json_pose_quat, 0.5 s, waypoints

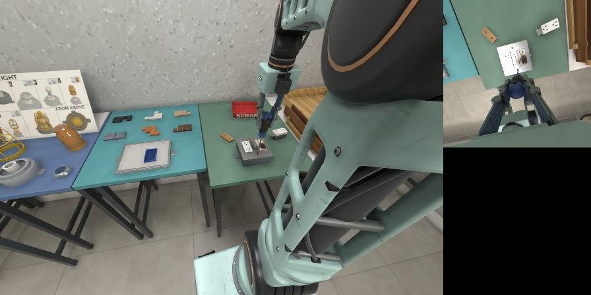R 390 -145 221, 4 1 -100, -6 -100 -1, 31. Base. Camera -3 114 549, 68 -18 -71, -26 -97 0
{"arm": {"position": [0.390, -0.145, 0.221], "rotation": [0.003, -0.999, 0.031, -0.019], "gripper": 0.031}, "base": [0.000, 0.000, 0.000]}

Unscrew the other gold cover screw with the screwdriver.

{"arm": {"position": [0.390, -0.145, 0.218], "rotation": [0.012, -0.843, -0.538, -0.012], "gripper": 0.023}}
